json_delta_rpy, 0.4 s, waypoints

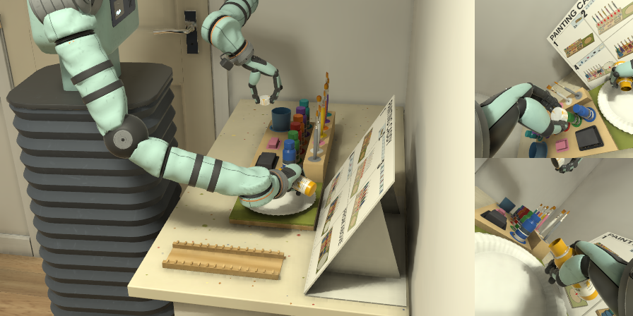R 489 -122 49, 25 50 -83, 52 65 56, 0, tips 11 44 99, 18 40 102, 4 30 99. L 405 -3 232, 0 8 -100, -97 -26 -2, 20, tips 12 -21 105, 20 -53 105, 5 -53 106. Base. Camera 544 -1446 780, -13 89 -44, 99 13 -3

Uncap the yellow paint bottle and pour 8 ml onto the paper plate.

{"right": {"position": {"x": 1.5, "y": -0.9, "z": -0.7}, "rotation": {"roll": -1.5, "pitch": -2.4, "yaw": 0.0}, "thumb": {"thumb_x": 6.4, "thumb_y": 24.7, "thumb_z": -17.1}, "index": {"index_x": -2.2, "index_y": -17.8, "index_z": -10.6}, "middle": {"middle_x": 0.1, "middle_y": -2.0, "middle_z": -0.8}}, "left": {"grip": 0.06, "thumb": {"thumb_x": 1.0, "thumb_y": -12.0, "thumb_z": -2.5}, "index": {"index_x": -1.5, "index_y": 6.4, "index_z": -1.6}, "middle": {"middle_x": -0.1, "middle_y": 4.5, "middle_z": -1.4}}, "base": {"forward": -0.1, "left": 0.1, "turn_left": 0.0}}
